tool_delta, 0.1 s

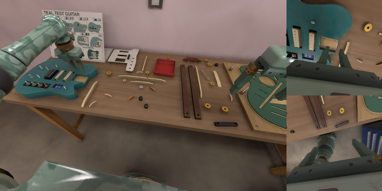R 318 239 198, 0 100 0, 98 0 -17, 110. L -355 396 495, 0 100 0, 99 0 -15, 32. Base. Head 10 52. Camera 1360, 0 79 62, 100 0 0

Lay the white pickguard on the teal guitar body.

R501501500 L501501500500500500500 B508495500 E499500
